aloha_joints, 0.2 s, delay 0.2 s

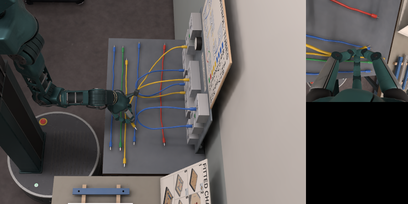R joints 19 -5 128 33 -95 88, 437 -78 886, 45 -29 -85, -31 -94 15, 0, tips 0 -9 154, 4 2 151, -8 5 153. Torso joints 686. Base. Camera 426 -769 2428, 7 45 -89, 100 -3 6
[0.323, -0.083, 2.240, 0.568, -1.656, 1.532, 0.00, 0.000, -0.009, 0.154, 0.004, 0.002, 0.151, -0.008, 0.005, 0.153, 0.686, 0.000, 0.000, 0.000]

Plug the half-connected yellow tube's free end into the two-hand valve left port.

[-0.251, -0.142, 2.426, 0.084, -1.768, 1.784, 0.04, 0.000, 0.009, 0.144, -0.010, -0.006, 0.140, 0.012, -0.007, 0.140, 0.686, 0.000, 0.000, 0.000]
